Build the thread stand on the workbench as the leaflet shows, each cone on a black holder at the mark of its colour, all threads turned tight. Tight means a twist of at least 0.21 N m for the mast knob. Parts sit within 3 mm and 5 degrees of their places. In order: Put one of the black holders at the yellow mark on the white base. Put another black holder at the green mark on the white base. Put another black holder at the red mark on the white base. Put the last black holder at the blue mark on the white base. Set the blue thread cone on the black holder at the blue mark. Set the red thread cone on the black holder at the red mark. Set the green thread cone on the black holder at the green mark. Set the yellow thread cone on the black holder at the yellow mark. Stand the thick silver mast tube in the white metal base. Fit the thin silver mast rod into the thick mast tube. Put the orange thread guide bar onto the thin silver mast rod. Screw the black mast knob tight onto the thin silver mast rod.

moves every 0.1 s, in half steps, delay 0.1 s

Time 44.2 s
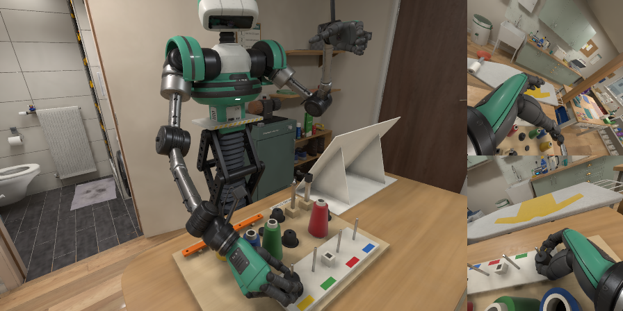C520 R525605334577562515519500402028t515524624i524567625m506568625r490543556l478541551e451554425 L568484408431528434430497572096t515512623i521394624m504394625r487393622l472396602e598540506

hold
hold
R500500500502500501500t501507498i500496499m500498499
Rt500501500i500499500m500499500
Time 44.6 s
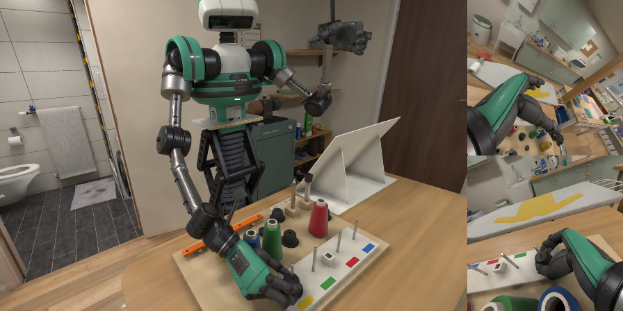C520 R525605334577562515519500402029t515524624i524567625m506568625r490543556l478541551e451554425 L568484408430528434430497572096t515512623i521394624m504394625r487393622l472396602e598540506

Rt500499500i500501500m500501500
Rt500499500i500502500m500502500
Rt500498500i500502500m500502500
Rt500498500i500503500m500503500
Rt500495500i500506500m500504500r500499502l500499502
Rt500497500m500504500r500498506l501498505
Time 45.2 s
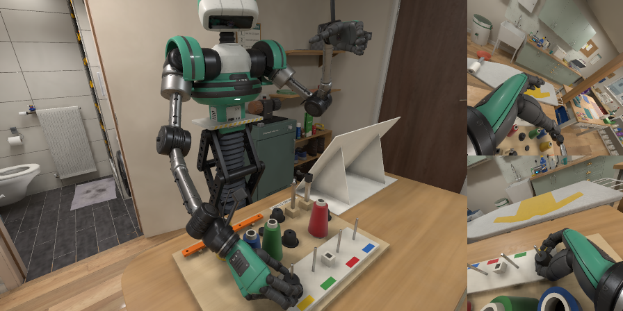C520 R525605334577562515519501402037t515520624i524572625m506573625r490543556l478541551e451554425 L568484408430528434430497572096t515512623i521394624m504394625r487393622l472396602e598540506

R500498500r500499505l500499504
R498496499t500499500i500502500m500502501r500499503
R486482498r500500502l500500502
R476468498m500501500r500500502
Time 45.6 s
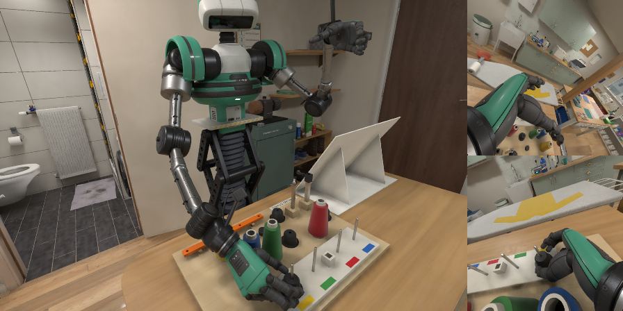C520 R525605334577562515519501402043t515518624i524576625m506576625r490541561l478540555e451554425 L568484408430528434430497572096t515512623i521394624m504394625r487393622l472396602e598540506

R473454501499502504500r500500502
R478444511499504510500r500500502l501500502
R495438528499508520500r500500502
R512438540499512529500r500500502l500500502
